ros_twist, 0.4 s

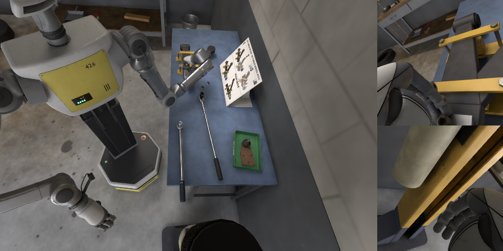R 486 -225 146, 0 0 -100, 99 17 0, 43, tips 14 21 134, 25 81 135, 7 80 136, -11 81 131. L -20 662 95, 0 0 -100, 100 -1 0, 23, tips 16 -34 134, 26 -65 136, 8 -80 137, -11 -44 71. Base. Camera 713 -31 1025, -35 36 -87, 63 77 7

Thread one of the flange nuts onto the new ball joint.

right_twist: {linear: {x: 0.000, y: 0.000, z: 0.000}, angular: {x: 0.00, y: 0.00, z: 0.00}}
right_gripper: {position: 0.043}
right_thumb: {thumb_x: 0.000, thumb_y: 0.000, thumb_z: 0.000}
right_index: {index_x: 0.000, index_y: 0.000, index_z: 0.000}
right_middle: {middle_x: 0.000, middle_y: 0.000, middle_z: 0.000}
right_ring: {ring_x: 0.000, ring_y: 0.000, ring_z: 0.000}
left_twist: {linear: {x: -0.002, y: -0.001, z: 0.000}, angular: {x: 0.00, y: 0.00, z: -0.59}}
left_gripper: {position: 0.000}
left_thumb: {thumb_x: 0.006, thumb_y: -0.076, thumb_z: -0.035}
left_index: {index_x: -0.007, index_y: 0.040, index_z: -0.017}
left_middle: {middle_x: -0.004, middle_y: 0.035, middle_z: -0.016}
left_ring: {ring_x: 0.000, ring_y: 0.000, ring_z: -0.008}
cmd_vel: {linear: {x: 0.000, y: 0.000}, angular: {z: 0.000}}
